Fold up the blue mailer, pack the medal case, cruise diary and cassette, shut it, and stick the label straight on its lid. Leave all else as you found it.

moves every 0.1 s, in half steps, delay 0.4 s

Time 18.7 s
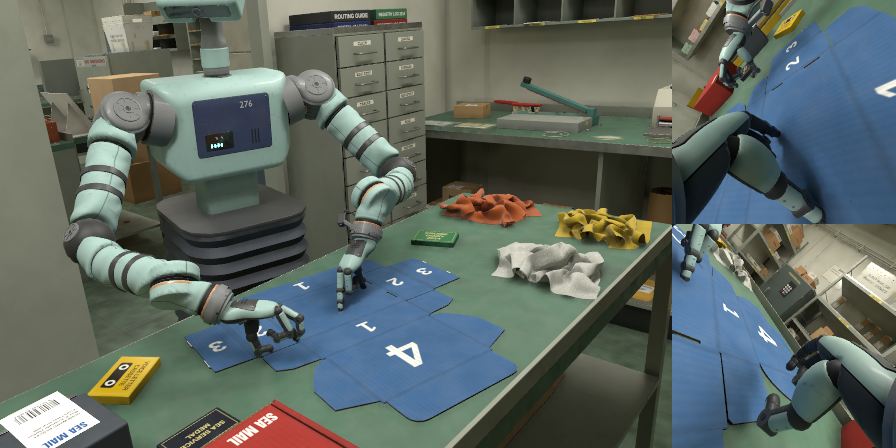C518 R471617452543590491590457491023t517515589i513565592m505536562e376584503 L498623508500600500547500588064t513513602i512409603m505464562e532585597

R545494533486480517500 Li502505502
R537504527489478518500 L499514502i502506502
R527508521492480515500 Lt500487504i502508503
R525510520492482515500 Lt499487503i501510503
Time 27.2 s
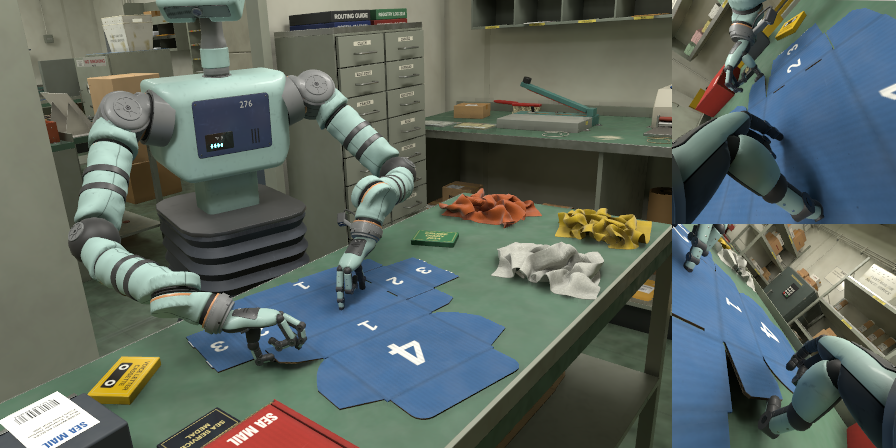C518 R471621451543590492590456493024t514514590i513565592m505536562e379584503 L498623507499600498547502588058t513510602i513416605m505464562e532586597

R542462529499494498500
R547470532497492497500
R545476533491486505500t501500501
R544488535486480515500 Li503510502
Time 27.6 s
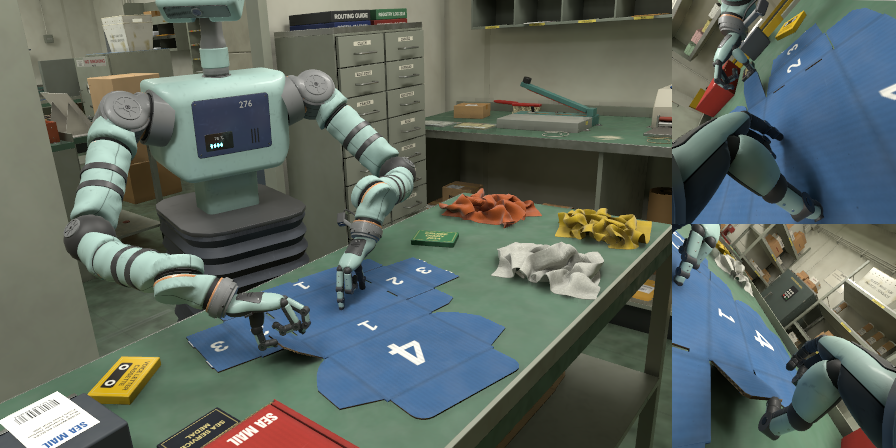C518 R473613453544590492590456495025t513513590i513565592m505536562e378582502 L498623507500600498547502588057t513510603i513416605m505464562e532586597

R537500529486480517500t499500501
R529508523489482514500t498500500
R525510522491482513500t498500500
R525512520494482514500t498500500 Lt498496500
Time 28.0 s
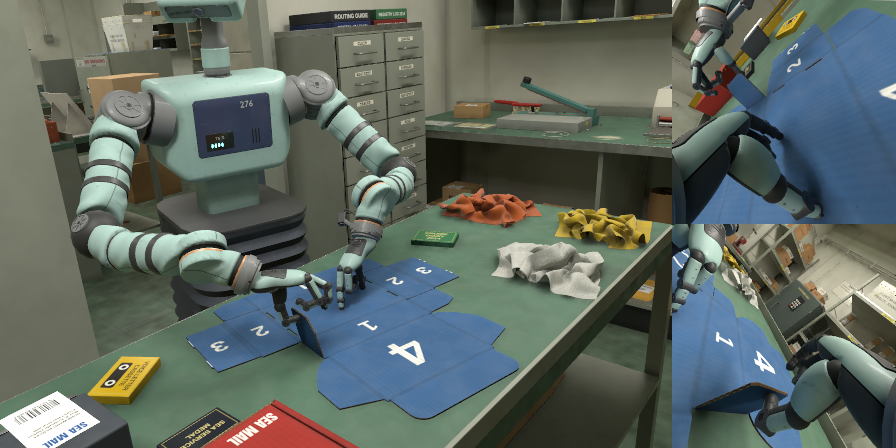C518 R483608460542590492591459505024t517513590i513565592m505536562e382580500 L498623507500600499547501588057t513510603i513416605m505464562e532585597

R524514518496482514500t498500500
R521516517495482512500
R520518517495482510500
R518520518496482509500
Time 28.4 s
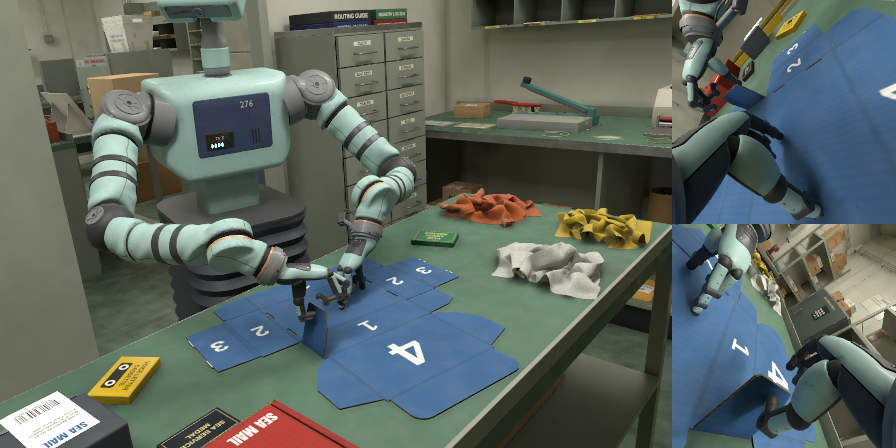C518 R489610465533594489593470521025t515513591i513565592m505536562e390576498 L498623507500600499547501588057t513510603i513416605m505464562e532585597

R520526517497480511500t499500499
R520534519498478509500
R517532516501482504500
R509524508502490499500
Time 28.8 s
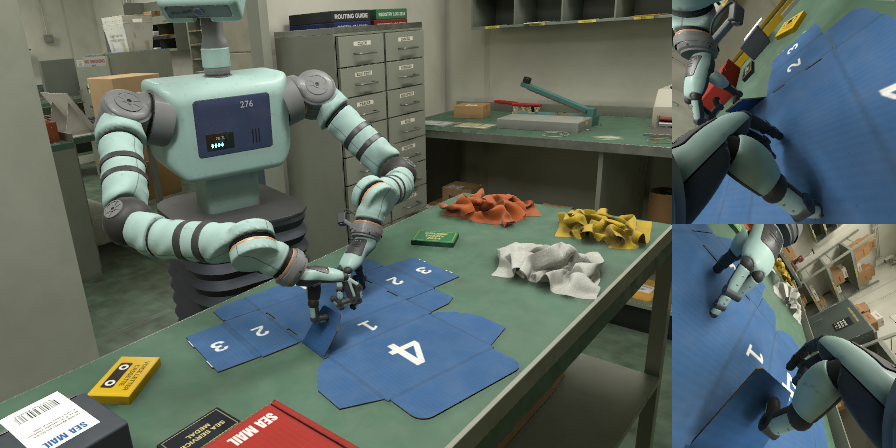C518 R493614469526596490591479535025t513513591i513565592m505536562e398574499 L498623507499600499547501589057t513510602i513415605m505464562e532585597

R493494496499500502500t501500500
R474460483495506510500 Li502511502
R457452479494510516500 Lt497496500
R441460484499512517500t501500501
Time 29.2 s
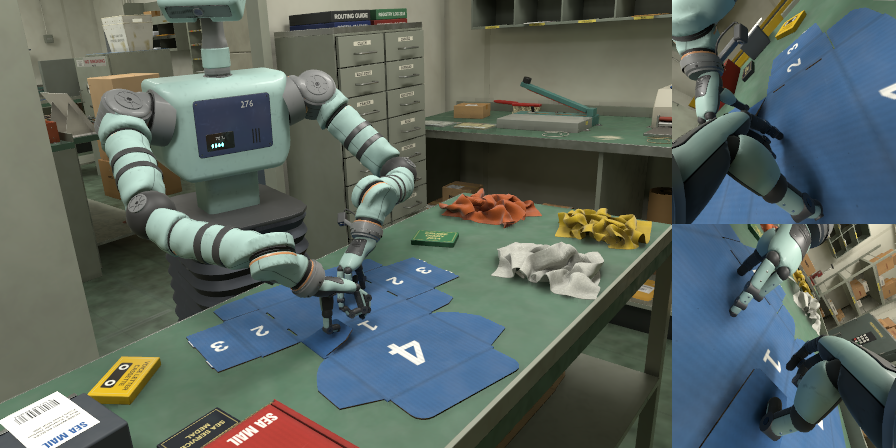C518 R497621473523597493586483548025t512513590i513565592m505536562e408573501 L498623507499600499547501589057t513510602i513415605m505464562e532585597

R426474503504514513500e421488473
R415486525506516513500e403496480 Lt497496501
R439496526505512509500t499500500
R476500511
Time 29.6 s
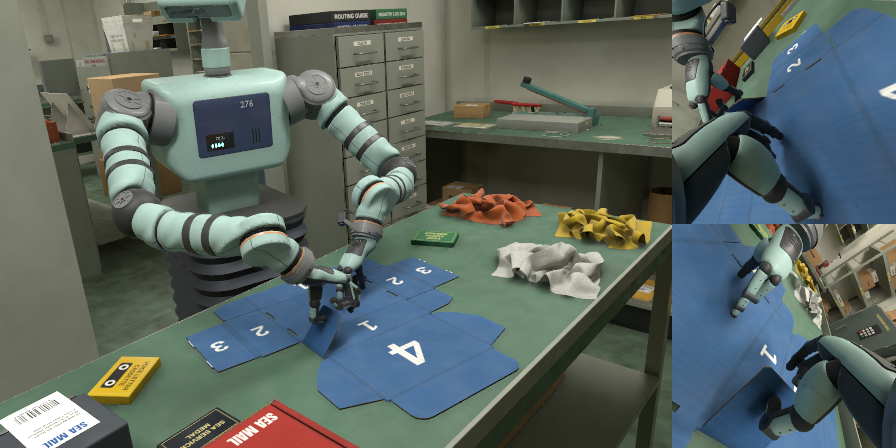C518 R490614470514598489589492544025t513513590i513565592m505536562e403570498 L498623507499600499547501588057t513510602i513415605m505464562e532585597

hold
hold
hold
hold
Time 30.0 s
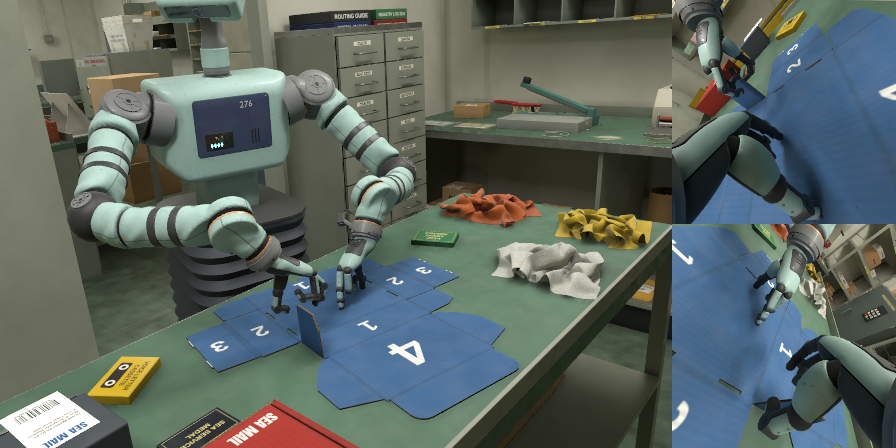C518 R476612473506599490594498535025t514513591i513565592m505536562e386569494 L498623507499600499546502589058t512510602i513416605m505464562e532586597

hold
R500498500
hold
hold
hold
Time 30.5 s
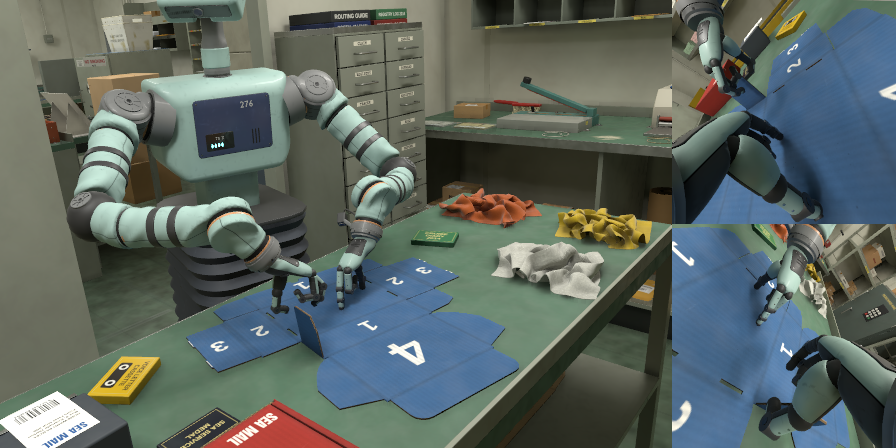C518 R476612473505599491594498535025t513513591i513565592m505536562e385569494 L498623507499600499546501589057t513510602i513416605m505464562e532586597

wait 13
R520498527501510502500t500495501i500506501 L501502504t499492502i500509500
R541498555502518501500t500490507i500511508 L496486509502500499500t500487497i500514489
R546500566502520501500t500487512i500516514 L481474535500490508500t501483488i500514486
R542506567501520502500t501485512i500512512 L463468565500478515500t501487487i500507487
R530526554501516502500 L452476579499472519500t501491490i500500494
R518544534500510500500i500502501 L451488577499472519500i500503499
R508540514t499498501 L453498574499472519500e471542573
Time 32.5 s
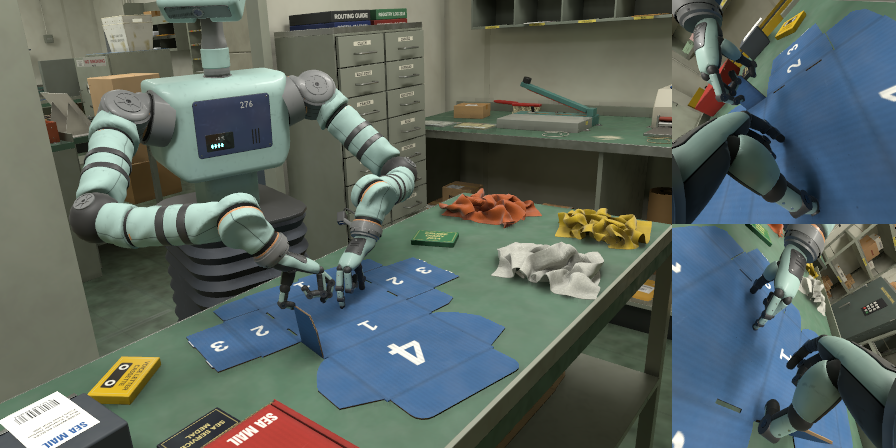C518 R480612479504600491596499529031t513509592i513570594m505536562e387570494 L498622508499600499546501589046t512503603i513425604m505464562e532585597

R501530502t499499500 L452508572500472521500
R498524501500500500500 L450512573499472519500t500499499
R498522501 L454510570499474517500t500498500
R496518501i500503499 L473506543500484513500
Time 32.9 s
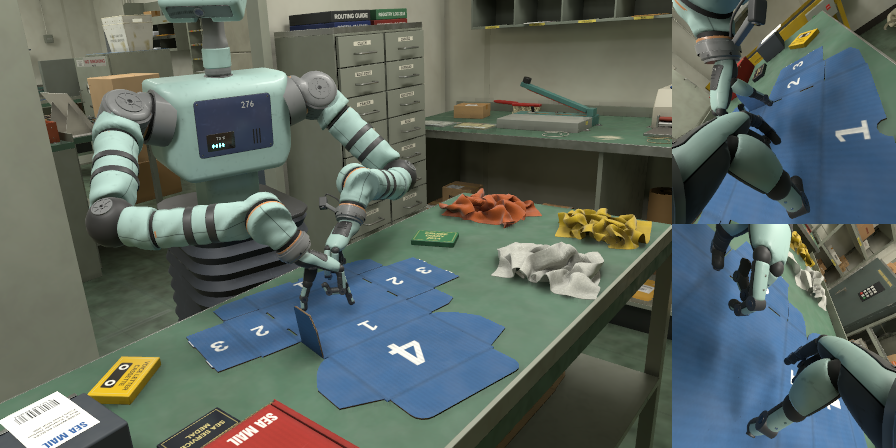C518 R487617489501600491598500518052t514495604i513583606m505536562e392574497 L490617521488599497530506595029t513490591i513431591m505464562e532590611

L493502512t500499500
Ri502503499
Rt503501501i502504499
Rt503502501i502504499
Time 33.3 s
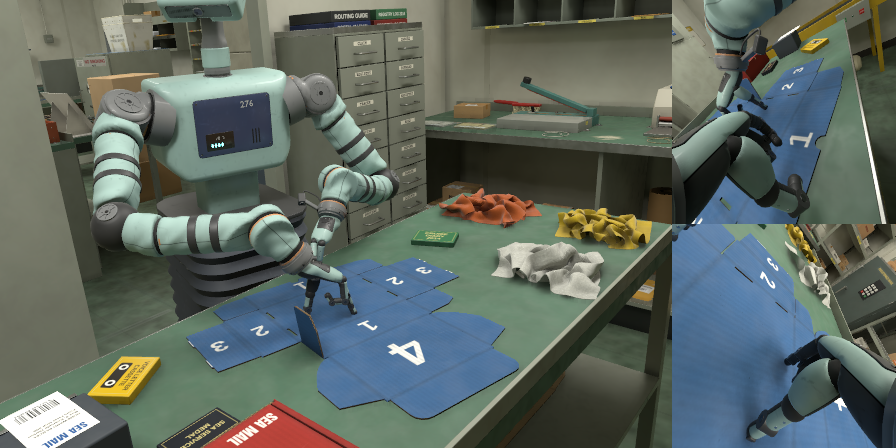C518 R488623490502600491599499517054t512492604i512583606m505536562e393576499 L477619539474596491505511599026t513488591i513435592m505464562e522600629

Ri502505499
Rt503502501 L499500498
L501502496
Ri502504499 L501500496
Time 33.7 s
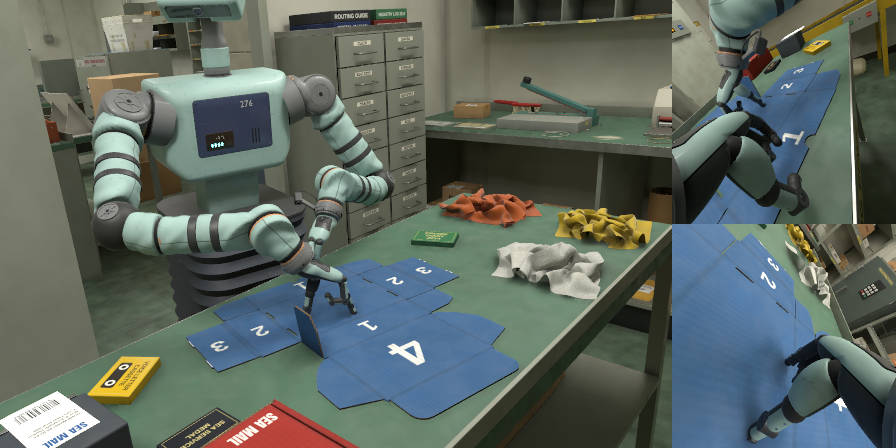C518 R488623490502600491599499517054t511492604i512583606m505536562e393576499 L476620541472596491503510599025t513487591i513435592m505464562e521600631

hold
Ri502503499
Rt504503501
L502506499
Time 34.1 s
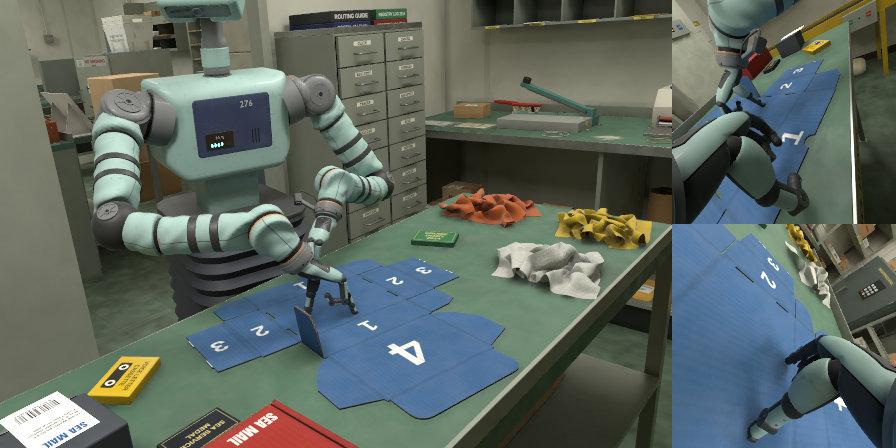C518 R488623490502600491599499517055t512493604i512585605m505536562e393576499 L476620540472596491503510599025t513487591i513435592m505464562e521601631

Ri503503499 L505518496
L507526494499498498500
Rt504504501i502502499 L505522494
Ri502502499 L505514490500500500500
Ri502502499 L511508482
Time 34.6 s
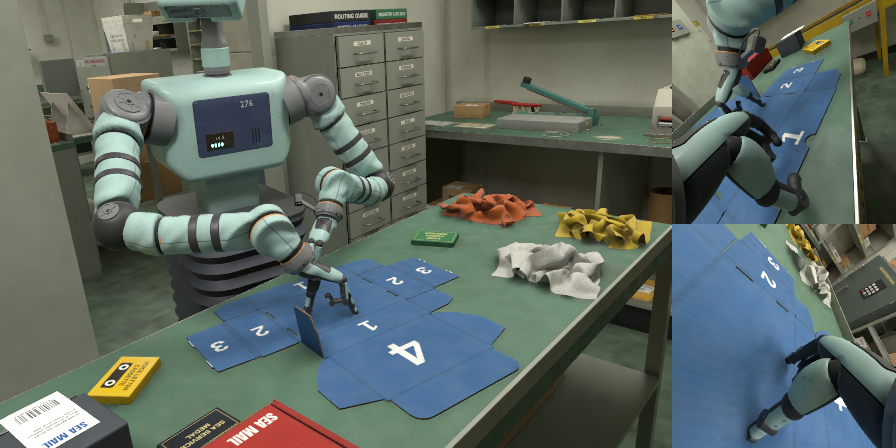C518 R488623490502600491599500517056t512492604i513585605m505536562e393576499 L476621540472596491503510599025t513487591i513435592m505464562e521601631

Rt504505501 L513504480
Ri502502499
Ri502502499 L504500493491500498500
Ri502503498 L503496495478500496500
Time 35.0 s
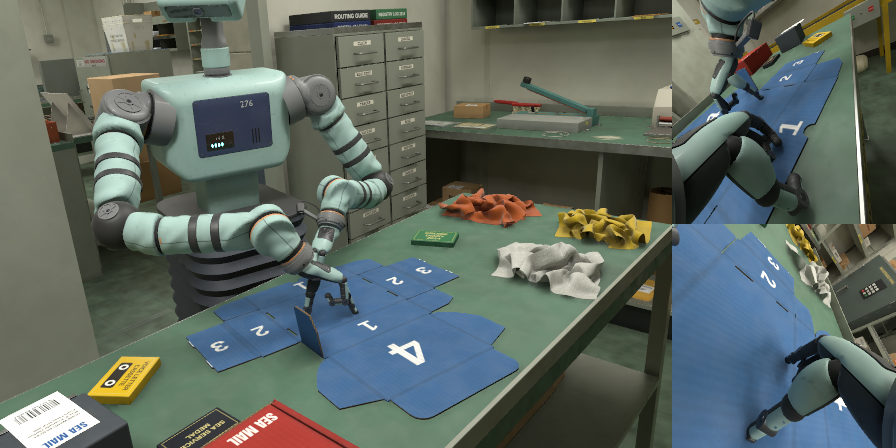C518 R488623490501600491599500517056t512492604i513585605m505536562e393576499 L478626539472596491502511599025t514487590i513435592m505464562e520601632

Rt505506502i502503498 L501492498467498495500t496497499
Rt506506502i502504498 L502490499463498494500t495496499
Ri502504498 L501486498461498495500t494495499
Rt506506502i502505498 L501480498461498495500t494495498
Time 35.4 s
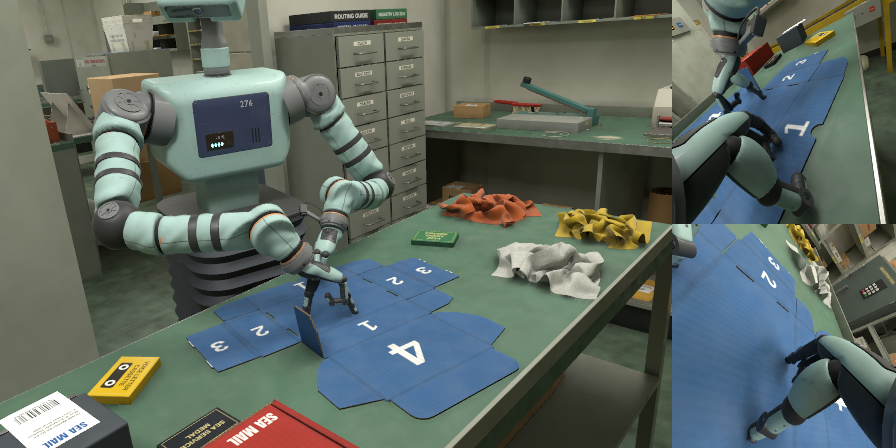C518 R488623490501600491599500517056t512492604i513585605m505536562e393576499 L479626537473596489503512599027t517489591i513435592m505464562e521601631

Ri502504498 L505472494469498494500t495494498
Rt507506502i503504498 L507462488484498496500
Rt506504501i502502499 L511458480t496495498
Rt503508502i501493502m500500499 L514458475498500501500t501501500
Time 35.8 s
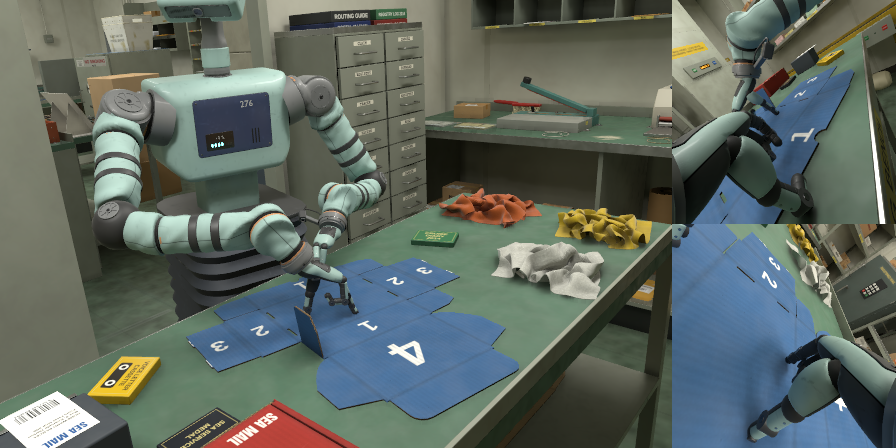C518 R488623490501600491599500517056t512493604i513586605m505536562e393576499 L479624537476592468502534594027t516490591i513435592m505464562e515602642

Rt501515503i500485504m500500497 L518458470
Rt501521503i500480504 L523464466t502503501
Rt502517503i501484503m500500497 L523474464504500501500
Rt502513503i501488503m500500497 L516488470513500502500
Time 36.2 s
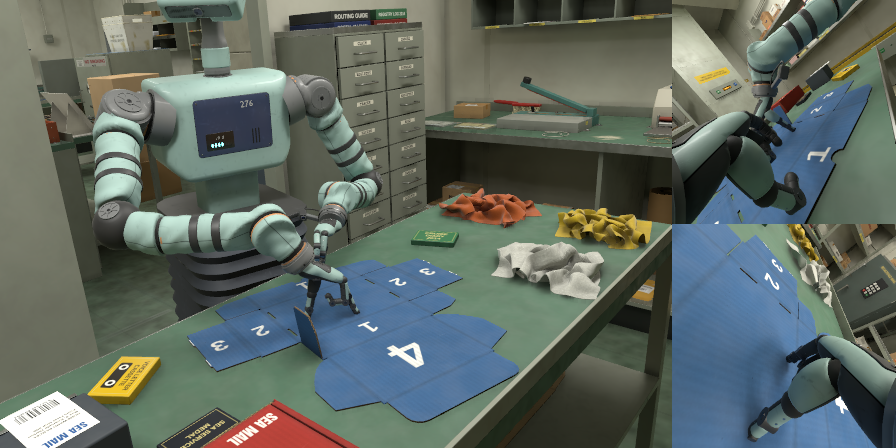C518 R488623490501600491599501516056t512493604i513588604m505536562e393576499 L481616534480585452502550587022t511484590i513435592m505464562e514602644

Rt503510502i502493502 L514498477518502503500
Rt503508502i502495501m500500497 L513500480520502503500
Rt503507502i502496501 L516504475524502503500
Rt502506502i501497501m500500497 L521512465530502504500
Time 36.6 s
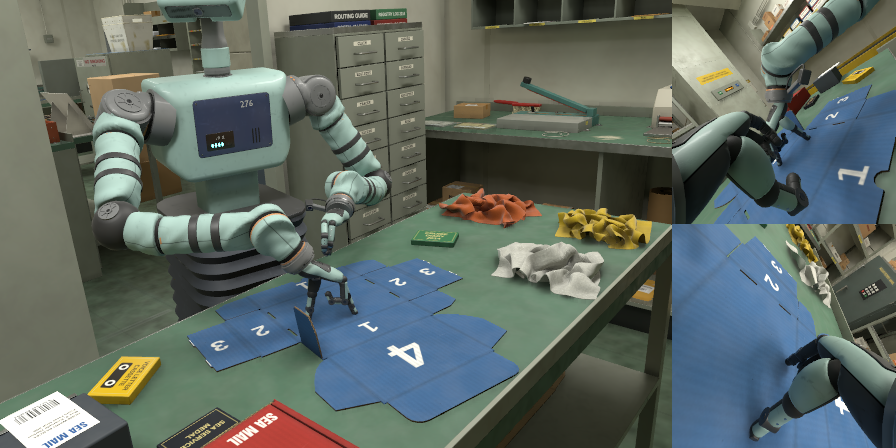C518 R488623490502600491599500517051t510495605i511582606m505536560e393576499 L486609527479585452502549587024t513486590i513435592m505464562e520601635

Ri501498501 L523520458535502505500
Rt502506502m500501499 L524524460537502506500
Rt502505501 L523526464535500505500
Ri501498500 L520526469528500504500
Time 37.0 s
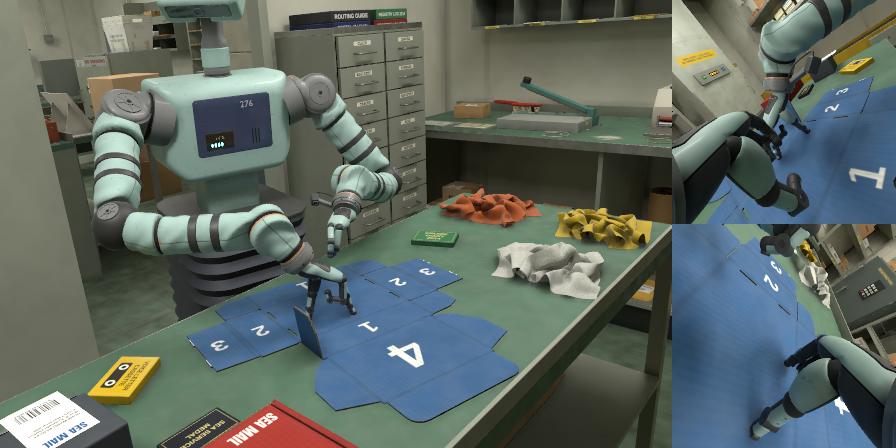C518 R488623490502600491599499517051t510495605i511581606m505536556e393576499 L489609522476591467502535594025t513487590i513435592m505464562e527597624

L507512490520500503500
L484482523509500502500
Rm500500501 L470466546
Rt502505501i501500500 L467478551
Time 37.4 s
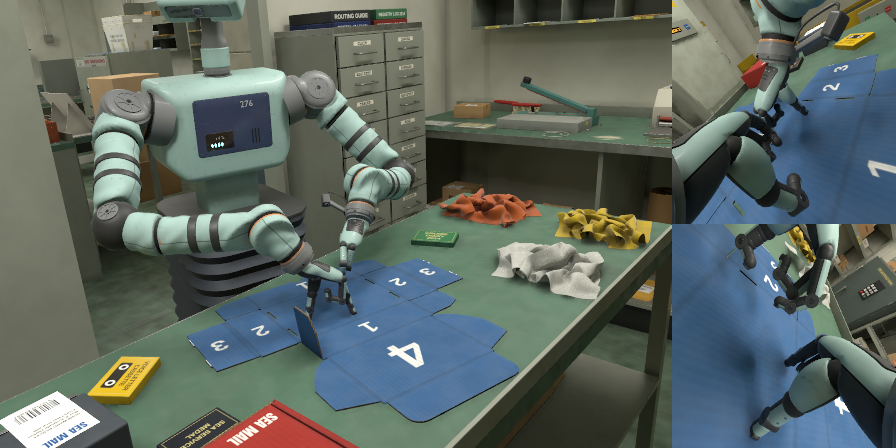C518 R488623490502600491599499517051t510495605i511582606m505537554e393576499 L494615515472596492503509600025t513487590i513435592m505464562e533589609

Rt502504501i501501500m500500502 L472492539
Rt503503501i502502500m500500502 L486498517
Rt503502501m500500503
Ri502502500
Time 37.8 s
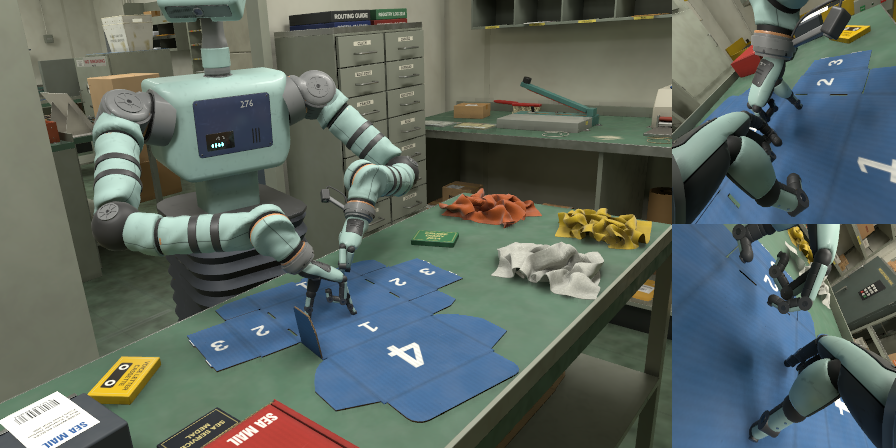C518 R488623490502600491599499517053t510494604i511581606m505537555e393576499 L492613518471596501502500600025t513487590i513435592m505464562e535587607

Rm500499502
Rm500499502 L490498515498500501500
Rt502503501i501498501 L472498546493502498500
Rt502504501i501497501m500500499 L461500567489504497500
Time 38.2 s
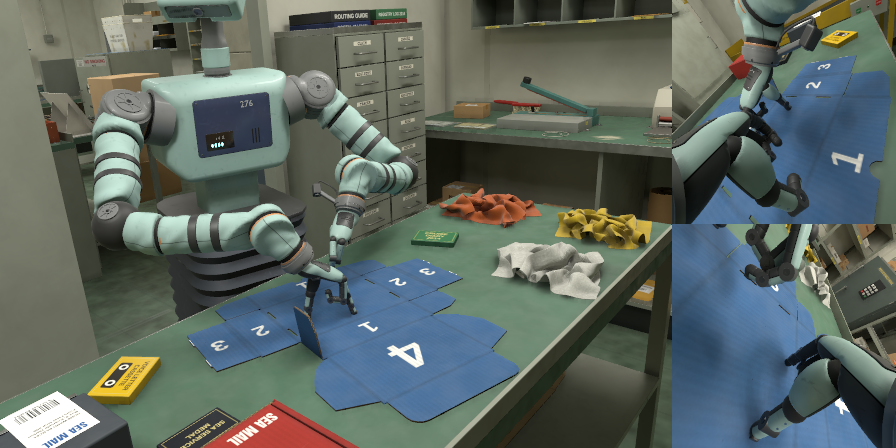C518 R488623490502600491599500517053t510494604i511583606m505537557e393576499 L488613524471596501502500600025t513487590i513435592m505464562e535588610

Rt502505501 L459508572487504500500e476532574
Rm500500498 L467528558489502499500e468532570
Rm500500498 L484558523
Rt503504501i502498501 L498564501498500501500
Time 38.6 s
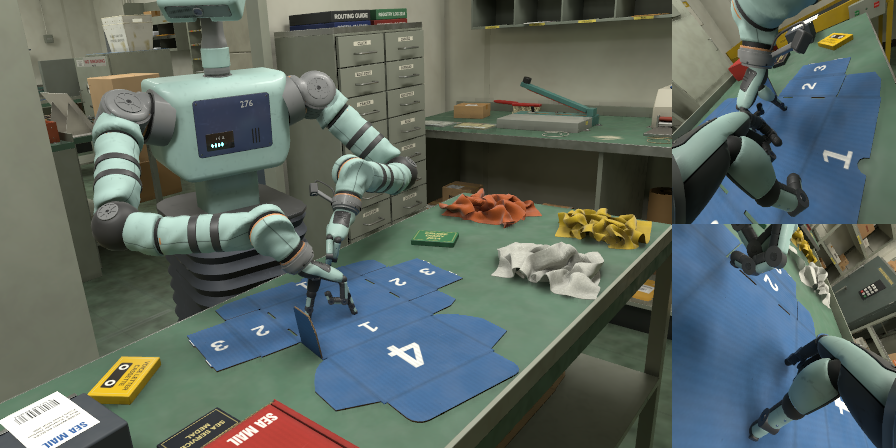C518 R488623490502600491599499517052t511494605i512583606m505536560e393576499 L485613528471596498503503600025t513487590i513435592m505464562e534589615

Rt503503501i502499500 L504542493
Rt503502501i502500500m500500501 L505520490
Rm500500502 L507506488
Rt502501501i501501500 L508504485
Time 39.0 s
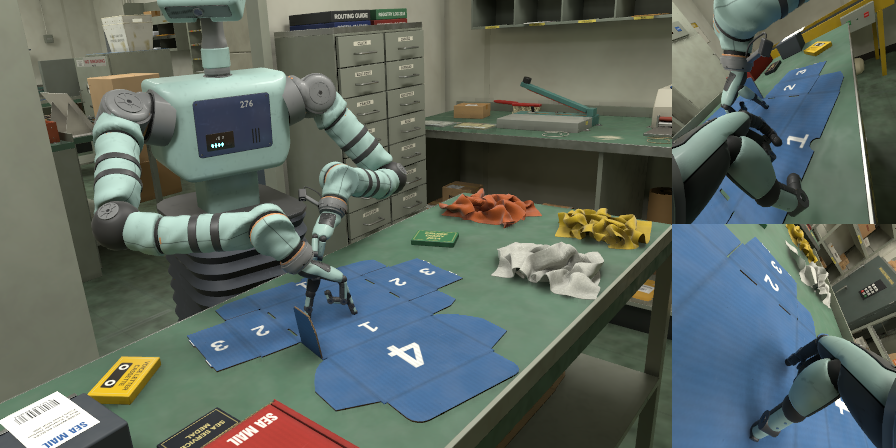C518 R488623490502600491599500517053t510494604i511583606m505536558e393576499 L479620540472596492505510599025t513487590i513435592m505464562e528596629

Rt503503501i502500500m500500502 L510504483
Rt503505501i502498501m500500501 L508504485
Rm500500499
Rt503504501i502497501 L504502493491500498500t496497500
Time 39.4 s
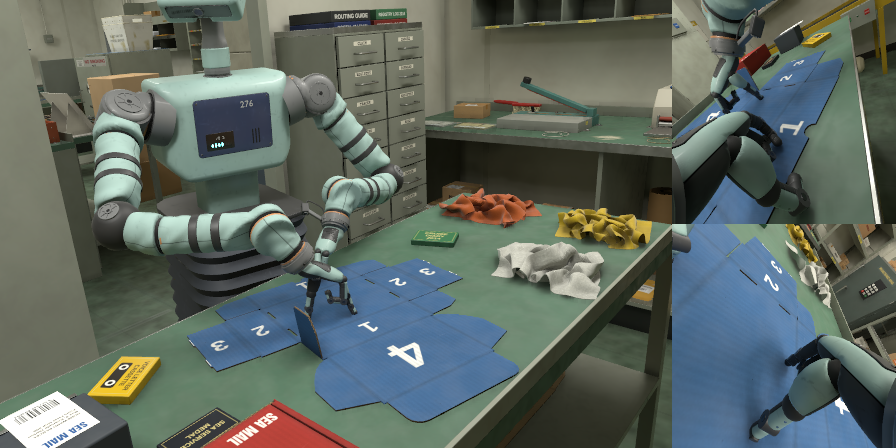C518 R488623490502600491599500517053t510494604i511582606m505536557e393576499 L479626538472596491505511599025t514487590i513435592m505464562e527596629

Rt503503501i502498501 L503496495478500496500
Rt503502501i502499500 L503492495467500495500t495496499
Ri502500500m500500501 L501490498463498494500t494496499
Rt504501501i502501500 L501488498461498495500t494495498
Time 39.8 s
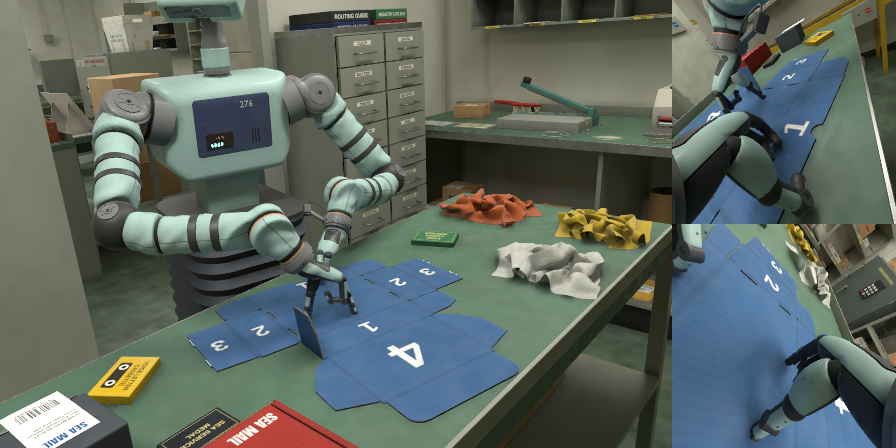C518 R488623491502600491599500516053t509494604i511584605m505536559e393576499 L481626536472596491505510599027t517489591i513435592m505464562e528596628

Rt504503501i502499500 L503480497461498495500t494495498
Rt504505501i503498501 L505470494468498497500t495494498
Ri503497501m500500499 L507464488
Rm500500498 L510460478
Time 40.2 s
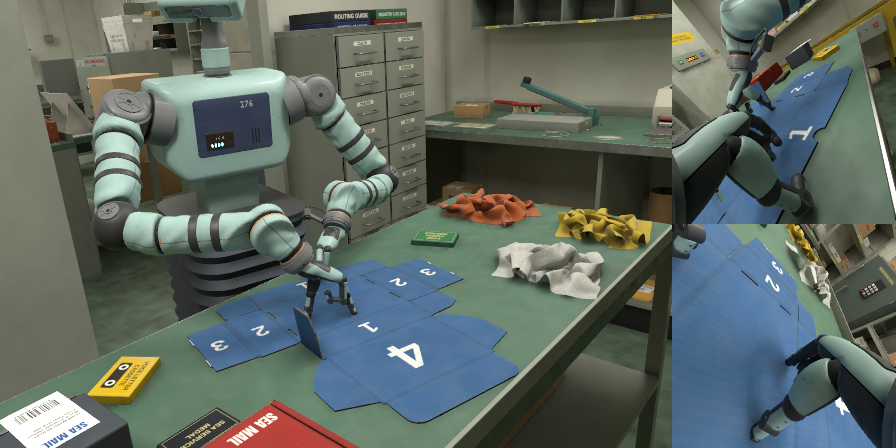C518 R488623490502600491599500516053t509494604i511583605m505536558e393576499 L481624536475593472505530595027t516489591i513435592m505464562e523598637

Rt505504502i503498501 L514458471t499499500
Rt504503502i502499501 L518458468t502502501
Ri502500500m500500501 L521464465t503503501
Rt504502501i502500500 L521474465502500499500
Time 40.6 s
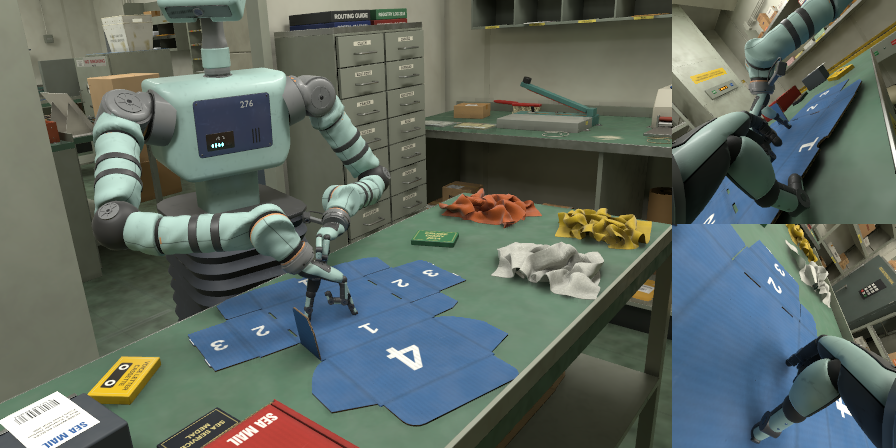C518 R488623490502600491599500516053t508494604i510583605m505536559e393576499 L482618535478585452504550587024t512486590i513435592m505464562e519599644

Rt504504501i502497501 L519486472511500501500
Rt504503501i502498501 L514496477520500503500
Rt504502501 L511500480521502502500
Ri502499501 L514504475523502502500
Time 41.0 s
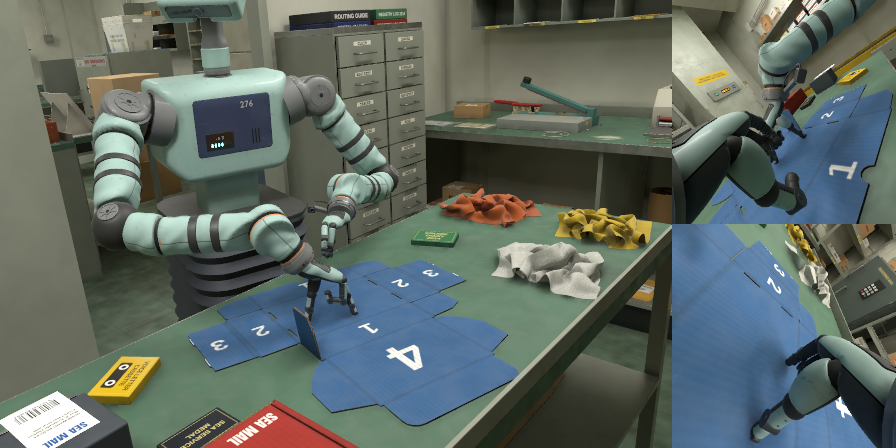C518 R488623490502600491599499517053t509494604i511584605m505536557e393576499 L486610528478585452505550587023t512485590i513435592m505464562e525597635

Rt504501501m500500501 L519510465530502504500
Rt504503501i502498501 L523518458535502505500
Rt504505501i502496501 L524524460537502504500
Rm500500499 L521526465535500505500
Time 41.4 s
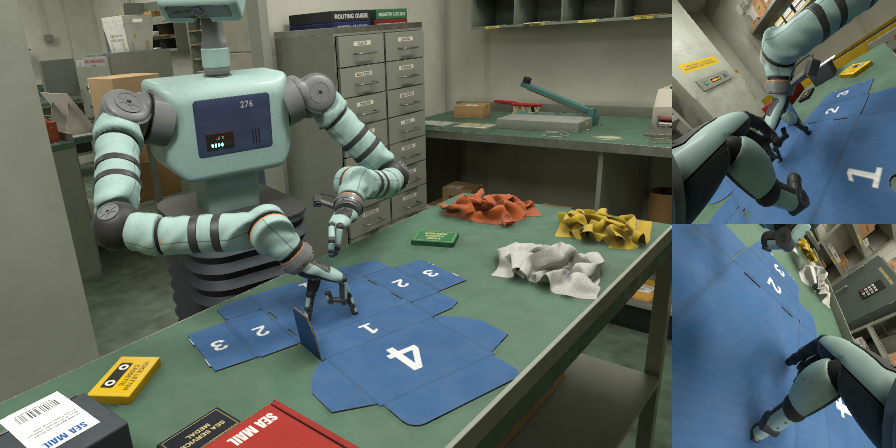C518 R488623490502600491599500516053t509494604i510584605m505536558e393576499 L489609523476590463505539592024t513487591i513435592m505464562e531593626

Rm500500498 L518526470528500504500
Rt504504501i502497501 L505512490518500503500
Ri502498501 L484482523508500500500
Rt504503501m500500501 L470468546
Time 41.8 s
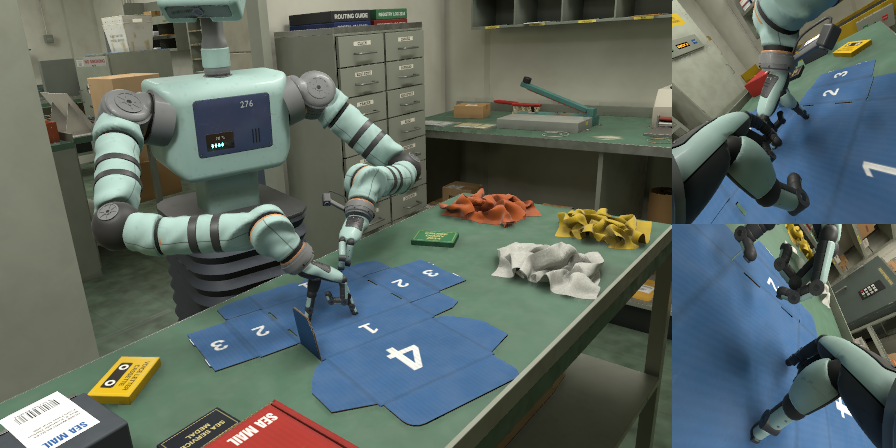C518 R488623490502600491599499517054t509493604i511583605m505536559e393576499 L494614515473595487505515599025t513487591i513435592m505464562e537585611

Rt504502501i502499500 L467478551500500500500
Rm500500502 L476492540
Ri502500500 L489496518
Rt504501501m500500502 L497498503
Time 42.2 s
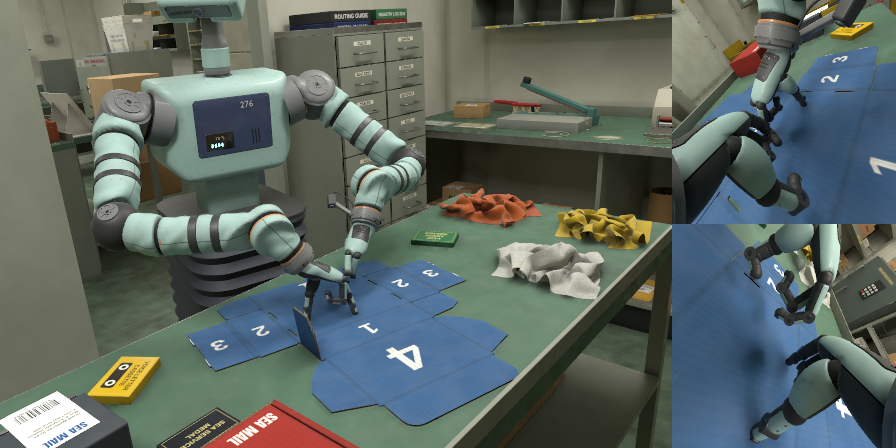C518 R488623490502600491599500517054t509493604i511584605m505536557e393576499 L495615515471596501505500600025t513487591i513435592m505464562e539581604

hold
hold
Rm500500501 L480498533496502499500
L463500565489502499500
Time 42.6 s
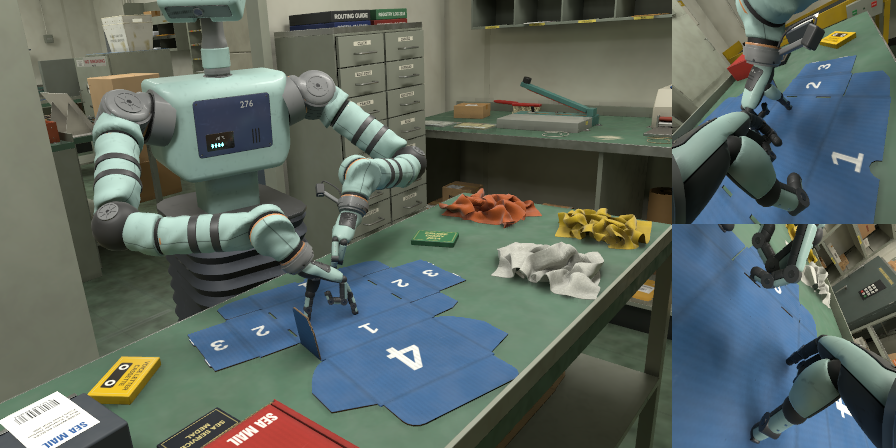C518 R488623490502600491599500517054t509493604i510584605m505536559e393576499 L489613523471596501505500600025t513487591i513435592m505464562e540582609

L457508575487502500500
L459518568489504499500
L478544538494502500500
L496566507496502499500
L503554495
